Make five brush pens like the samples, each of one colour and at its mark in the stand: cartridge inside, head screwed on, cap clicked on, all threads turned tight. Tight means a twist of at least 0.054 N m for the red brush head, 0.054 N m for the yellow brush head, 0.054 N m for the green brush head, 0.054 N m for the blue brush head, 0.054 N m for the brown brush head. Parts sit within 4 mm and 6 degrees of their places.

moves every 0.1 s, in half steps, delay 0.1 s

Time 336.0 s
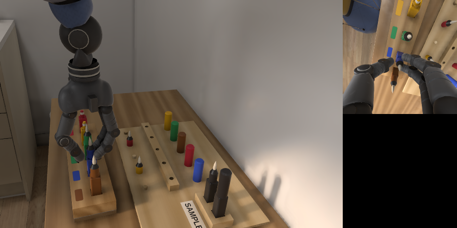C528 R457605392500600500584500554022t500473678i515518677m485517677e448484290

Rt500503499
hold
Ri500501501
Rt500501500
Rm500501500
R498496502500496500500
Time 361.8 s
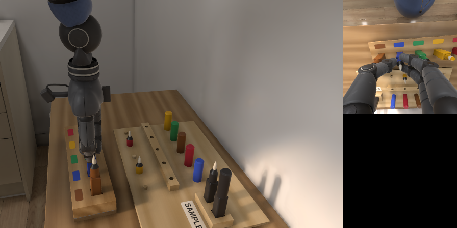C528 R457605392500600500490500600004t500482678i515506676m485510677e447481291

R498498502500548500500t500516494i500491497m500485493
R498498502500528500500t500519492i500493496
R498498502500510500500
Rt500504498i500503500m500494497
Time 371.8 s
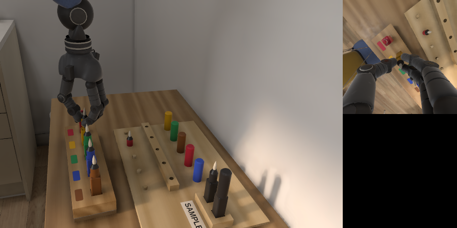C528 R445603423499600500595501469008t500482677i515512679m485513678e435444340

R498512502
hold
hold
hold
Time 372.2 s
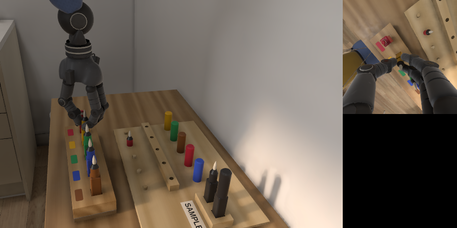C528 R445605423499600500595501469007t500482677i515512678m485512677e436445341

Rt500504500i500494497m500493499
Rt500505500i500492496m500490499
Rt500507499i500491495
Rt500509498i500491495m500490497
R498500502t500511496i500491495m500490495
Rt500513495i500491496m500491495
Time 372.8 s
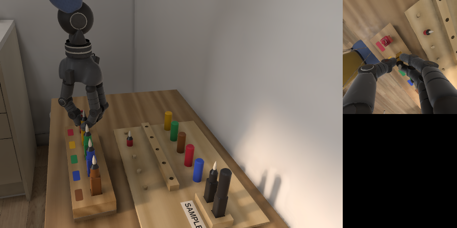C528 R445605423499600500595501469004t500482678i515508676m485509678e436445341

hold
hold
hold
R498500502500532500500e504506498
R498500502500566500500
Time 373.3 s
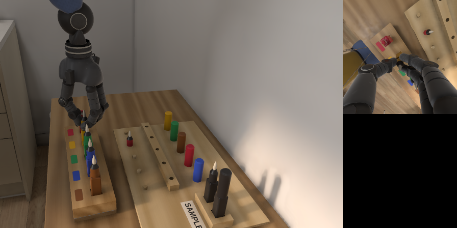C528 R445605423499600500591501460003t500483678i515508676m485509677e436445341

R498500502500584498500
R498500500500594498500e519524483
R500500500500598500500
R500500502500596500500
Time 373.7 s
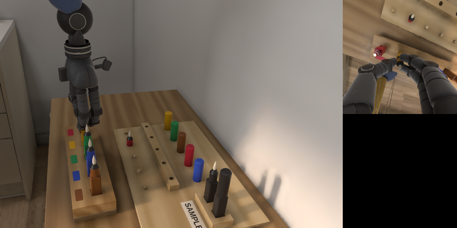C528 R445605423500600500546500411003t500483678i515508676m485509677e440450337

R498500502498596500500e517524485
R498500502498598500500
R498498502500598500500e515524485
R500498500500596500500t500502498i500501501m500499498
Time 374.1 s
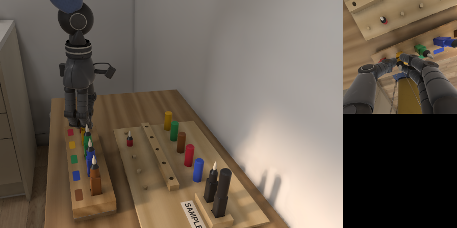C528 R445605423499600500474500404003t500483678i515508676m485509677e443455334

R500500500500594500500t500504497i500501502m500498498e517528485
R498500502500596500500t500505496m500496497
R498498502498596500500t500507496i500499501m500494497e515524489
R498498502498596500500t500508497i500497500m500492497
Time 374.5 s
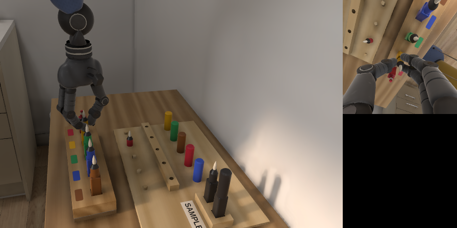C528 R446605423499600500416499446005t500483676i515510678m485510677e446460330

R498498504500596500500t500509498i500496498m500490497e513522489
R498498502500596500500
R498498500500596500500
R498498500500596500500t500501500i500498498m500498499e511524487
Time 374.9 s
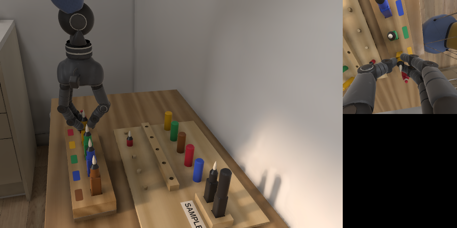C528 R446605423499600500401499516004t500483677i515510678m485510677e449465328

R498498500498596500500t500502500i500497498m500497499
R498498502498596500500t500504499i500496497m500496498
R498500502500596500500t500506499i500494497m500494498e513526489
R498498502500596500500t500508498i500493497m500492497
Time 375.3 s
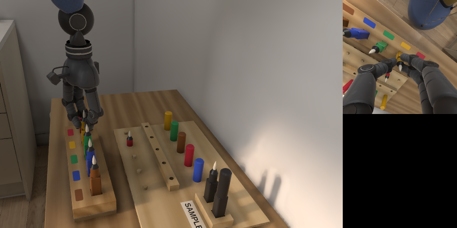C528 R446605423499600500437500578005t500482677i515509677m485510677e451469326

R496498502500596500500t500509497i500493497m500491497e509522491
R496500502500596500500
R498498502500596500500e509522491
R498498502500596500500
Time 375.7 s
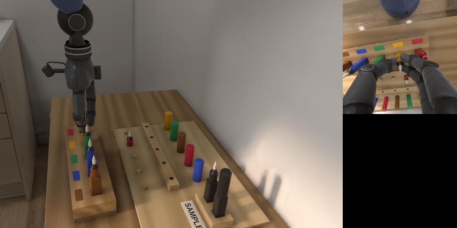C528 R446605423500600500506500600004t500483678i515509677m485509677e453474324

R498498502500596500500
R498498502500588500500e508522493
R498498502500574500500
R496498504500546500500
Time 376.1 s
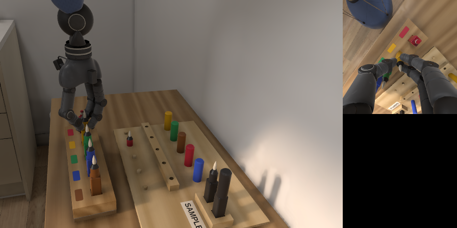C528 R446605423500600500561500580004t500483678i515509677m485509677e454477323

R496500502500518500500
R498498502
hold
Rt500501499i500499500m500499499
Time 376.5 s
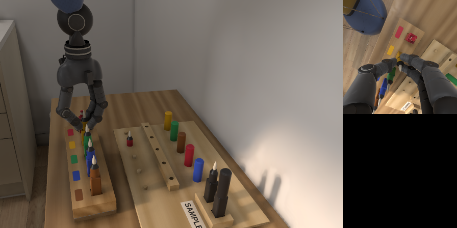C528 R445605423500600500571500570004t500483678i515509677m485509677e455479322

Rt500501500
Rt500501500i500500499m500501500
Rt500499500i500501499m500501500
Rt500498500i500503500m500503500
Rt500496500i500504500m500504500
Rt500493499i500510500m500511500
Rt500496499i500510501m500511500
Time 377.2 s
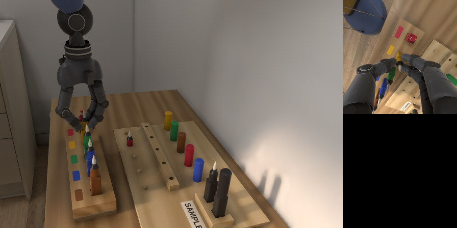C528 R445605423500600500571500570012t500479678i515513677m485514677e455479322

Rt500499499m500507500
Ri500503501
Rm500500501
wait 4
R498498502500476500500
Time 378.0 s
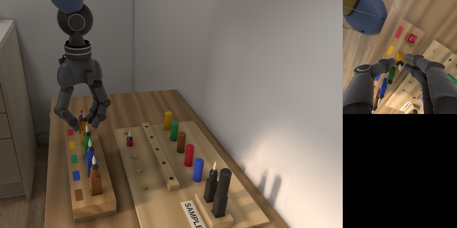C528 R445605423500600500571500570023t500476677i515522678m485522678e455479322

R498498502500444500500e496490504
R498496502500422500500
R498494502500410500500e492480505
R500496500500406498500
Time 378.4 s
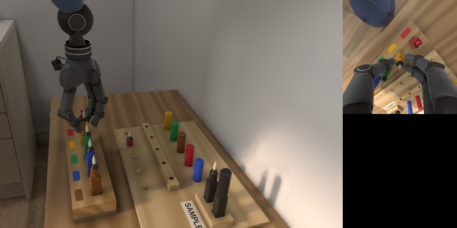C528 R445605423499600500533500594023t500476677i515522678m485522678e453475323

R500496500500404498500e490480505
R498498500500404500500
R498496502500404500500e492482505
R498496502500406500500
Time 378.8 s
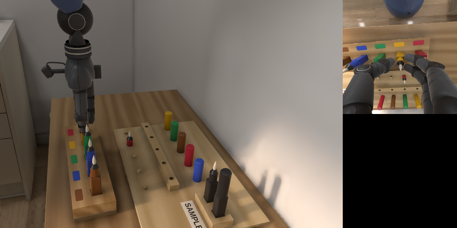C528 R446605423500600500462500592023t500476677i515522678m485522678e451470325

R498498502500404500500e491482509
R498498502500404500500
R500496502500404498500
R498498502500404500500e489482511
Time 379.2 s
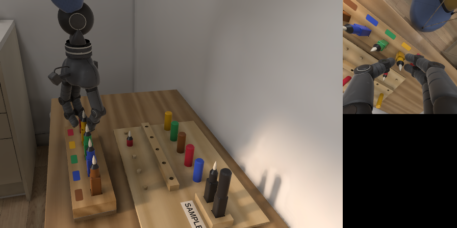C528 R446605423499600500410499543023t500476677i515522678m485522678e449466327

R498498504500404500500
R498496504500404498500e489480511
R498498502500404500500
R498498502500404500500e489482511
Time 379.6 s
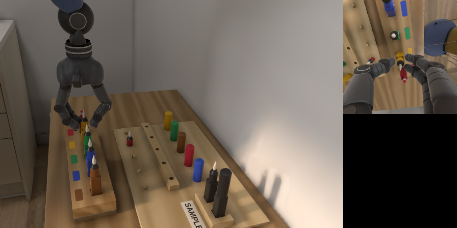C528 R446605423500600500404500471023t500476677i515522678m485522678e447461330

R498498502500406500500
R498496502500404500500e487480511
R498498502500404500500
R498498502500404498500e487478513
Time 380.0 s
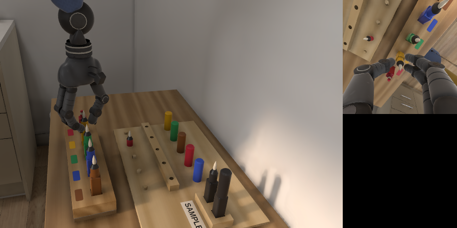C528 R446605423499600500448499415023t500476677i515522678m485522678e443456333

R496498502500404500500
R496496500500404500500
R498498502500404500500e487482511
R498498502500404500500
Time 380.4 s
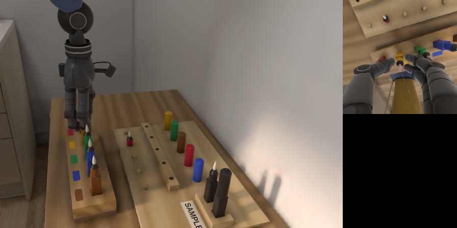C528 R445605423500600500518500402023t500476677i515522678m485522678e440451336

R496498502500404500500e487480513
R496496502500404500500
R498498502500410500500e487482513
R498498502500422500500
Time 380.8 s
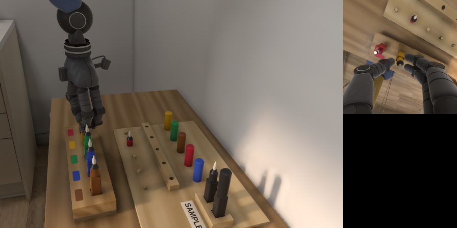C528 R445605423500600499579500439023t500476677i515522678m485522678e437446340

R498498500500444500500
R498498500500474500500
hold
hold
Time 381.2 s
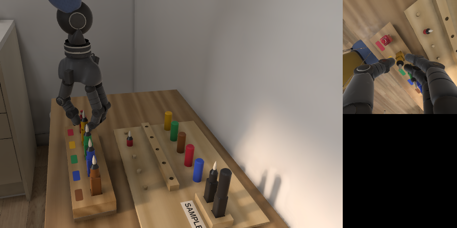C528 R445605423500600500595500469023t500476677i515522678m485522678e435445340

hold
Rt500510500i500490499m500489498
hold
Ri500490499m500489498
Rt500504499i500489497m500491498
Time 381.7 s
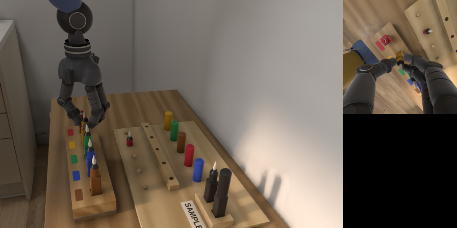C528 R445605423500600500595500468008t500484677i515515677m485513677e436445340

Rt500505499i500488497m500489497
Rt500508497i500487495m500488496
Rt500511496i500486494m500487495
Rt500515494i500485493m500486494
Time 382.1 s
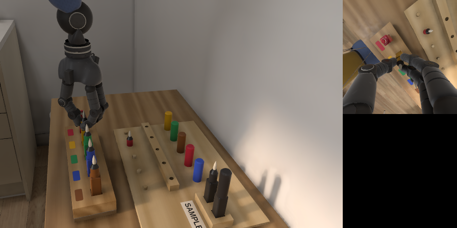C528 R445605423500600500595500468004t500482678i515510677m485509677e436445340

Rt500518493m500486493
Rt500521491i500485493
hold
hold
R498498502500532500500e506508494
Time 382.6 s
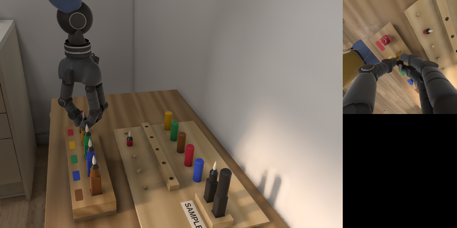C528 R445605423500600500595500468002t500483678i515508676m485508676e436445340

R498498502500566500500
R498498502500584500500
R498498502500592500500e517522485
R498498504500596500500
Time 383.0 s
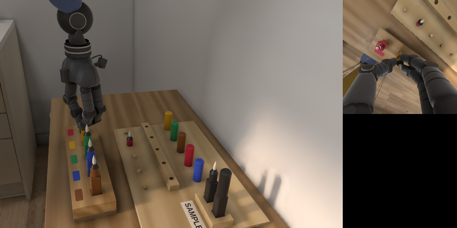C528 R445605423499600500568501427002t500483678i515508676m485508676e439449337

R498498502498596500500
R500498502498596500500e517524487
R500498502500596498500
R498498502500596498500e515524485
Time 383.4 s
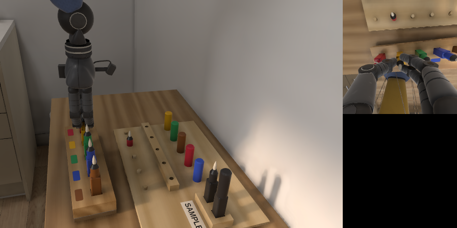C528 R446605423499600500501500400002t500483678i515508676m485508676e442454334

R498498500500596500500
R498498502500596500500e515524489
R498498502498596500500
R498498502498596500500e515524491
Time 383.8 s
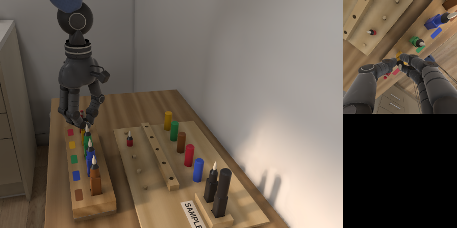C528 R446605423500600500434500425002t500483678i515508676m485508676e445458331

R498500502500596500500
R498500500500596500500e513524485
R498498500500596500500
R498498502500596500500e513524489
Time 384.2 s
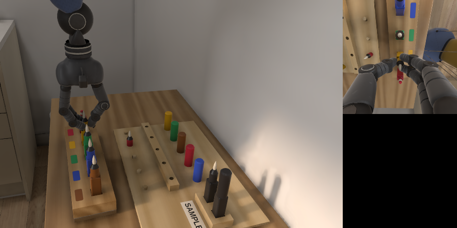C528 R446605423500600500401500489002t500483678i515508676m485508676e448463328

R498498502500596500500
R498498502500596500500e513524489
R498498502500596502500
R498498502500596502500e511524489
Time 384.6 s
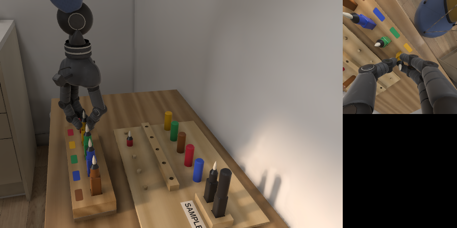C528 R446605423500600500419500558002t500483678i515508676m485508676e450468326

R498498502500596500500
R496498502500596500500e508520493
R496500500500596500500
R498498502500596500500
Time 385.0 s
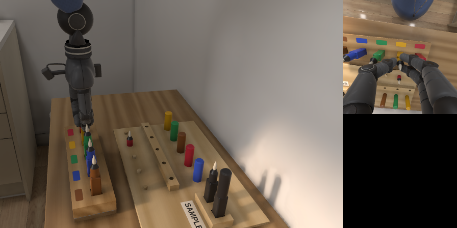C528 R446605423500600500479500598002t500483678i515508676m485508676e452472324

R498498502500596500500e510524493
R498500502500596500500t500505498i500496498m500497498
R496498504500586500500t500508497i500494497m500496497
R498498502500572500500t500511495i500492495m500494496e504514494
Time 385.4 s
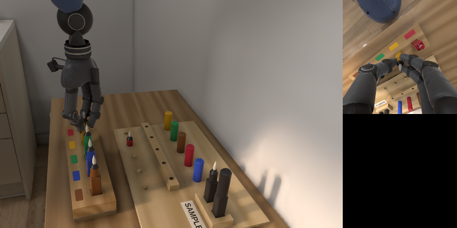C528 R445605423500600500548500588004t500482678i515509677m485509676e454477323

R498500502500548500500t500514494i500490495m500491495
Rt500517493i500488494m500489495
Rt500519492i500486493m500487494
R498498502500500500500
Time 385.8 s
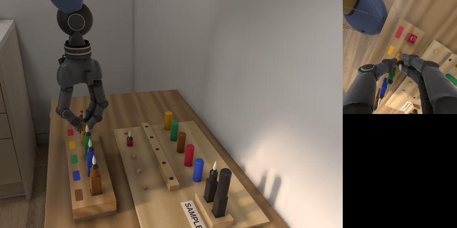C528 R445605423500600500571500570003t500484677i515509676m485509676e454478323

hold
Rt500502500i500497500m500497500
Rt500501500i500499500m500499500
Rt500500499i500500499m500500499
R498498502t500499499i500501499m500501499
Rt500498499i500502499m500503499
Rt500497500i500504500m500504500
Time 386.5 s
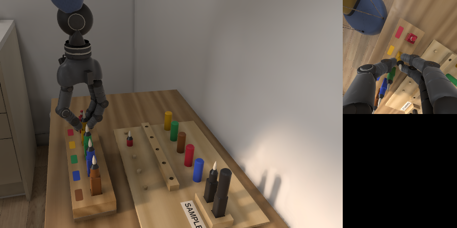C528 R445605423499600500571500570007t500481677i515511676m485510676e454478322

Rt500494500i500509501m500509501
R498498502500476500500t500496500i500511502m500511502
R498498502500444500500i500508502m500508502
R498498500500422500500e494486504
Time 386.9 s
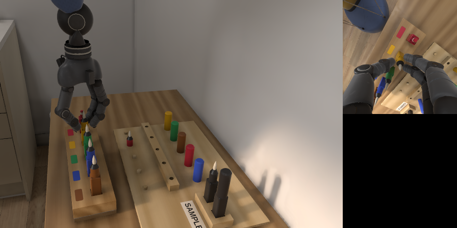C528 R445605423499600500555500583023t500476677i515521677m485521677e454477323

R498498500500410498500i500501501m500501501
R500496502500406498500
R500496502500406500500e492482505
R500498502500404500500
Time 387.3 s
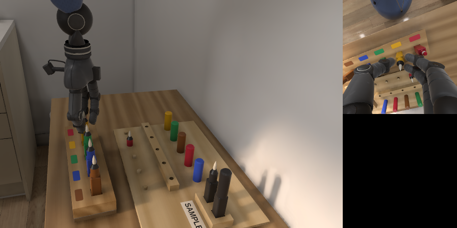C528 R445605423499600500489500599024t500476677i515522678m485522678e452473324

R498498500500404500500e490480507
R498498502500404500500
R498496502500404498500
R498498502500404500500e492482507
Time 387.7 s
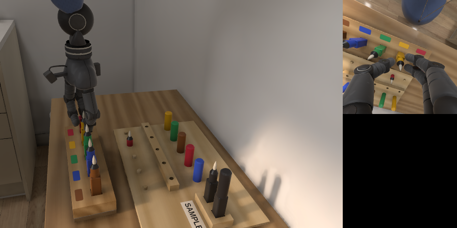C528 R446605423500600500425500566024t500476677i515522678m485522678e450469326

R498498502500404500500
R498498502500404500500
R498498502500404498500e489480511
R500496502500404498500
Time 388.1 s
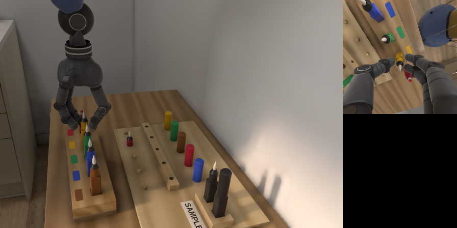C528 R446605423499600500400499499024t500476677i515522678m485522678e448464328

R498496502500404500500e489480511
R498498502500404500500
R498498502500406500500e489482511
R498498502500404500500
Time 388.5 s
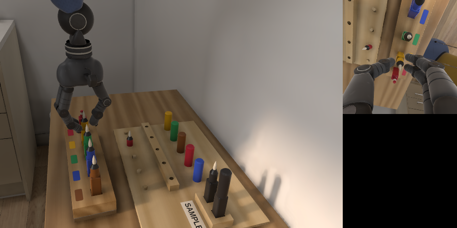C528 R446605423499600500427499432024t500476677i515522678m485522678e445459331

R496496504500404500500e487480511
R496496502500404500500
R496498502500404500500e489482511
R498498500500404500500
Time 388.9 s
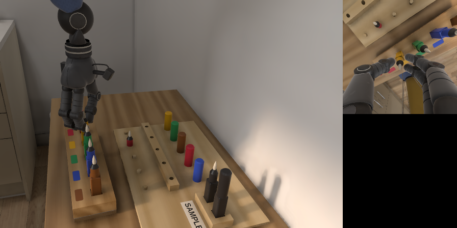C528 R445605423499600500482499402024t500476677i515522678m485522678e443455333

R498498502500404500500e487480513
R498498502500404500500
R498498502500404500500e487480513
R498496502502404500500
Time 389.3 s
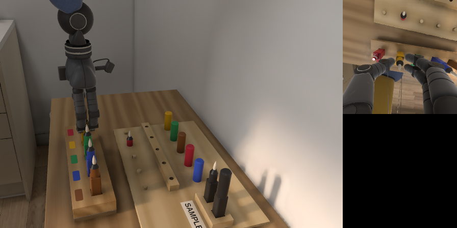C528 R445605423499600499560500420024t500476677i515522678m485522678e439449338

R496498502500410500500e487482513
R496498502500422500500
R498496502500444500500
R498498500500474500500
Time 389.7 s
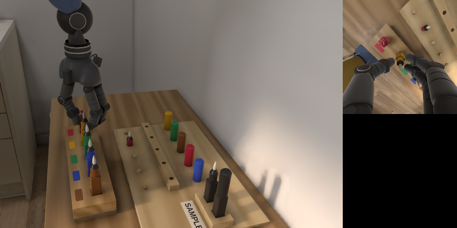C528 R445605423500600500594500466024t500476677i515522678m485522678e436445340

hold
hold
hold
Rt500510499i500489498m500489498
hold
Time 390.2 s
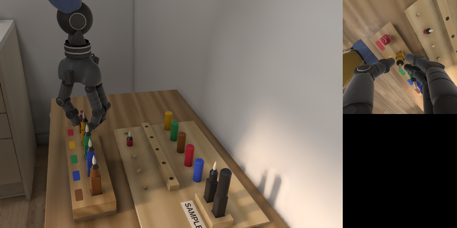C528 R445605423499600500595500468020t500478677i515520678m485520678e436445340

Ri500489498m500489499
Rt500504500i500489497m500491498
Rt500506500i500489497m500491498
Rt500509499i500488496m500488496
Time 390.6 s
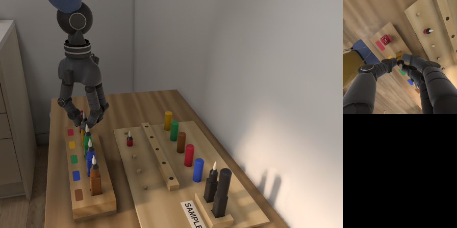C528 R445605423499600500595500468006t500482678i515511677m485509676e436445340

Rt500513497i500487496m500488496
Rt500516494i500486494m500487494
Rt500519491i500485493m500487493
hold
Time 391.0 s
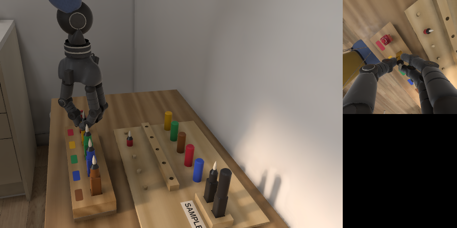C528 R445605423499600500595501468003t500483678i515511678m485506676e436445340

hold
Rt500503498i500493497m500501500
Rt500504497i500489494
R498498502500508500500t500507496i500486493
